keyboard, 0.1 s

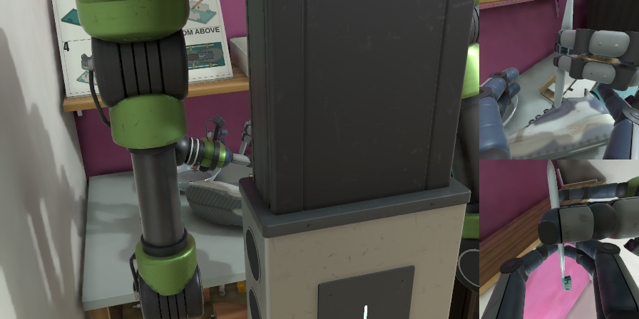R 5 450 1122, -78 -24 58, -53 -25 -81, 4, tips 0 -9 144, 12 11 146, -12 12 146. L -20 492 1118, 56 26 78, 75 23 -62, 109, tips 0 63 145, 12 -62 147, -12 -63 146. Base. Camera 1458, -2 42 91, 100 5 0

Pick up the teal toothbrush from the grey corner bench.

R> d2 k1 j1 x4 L> a6 r1 s6 k1 q1
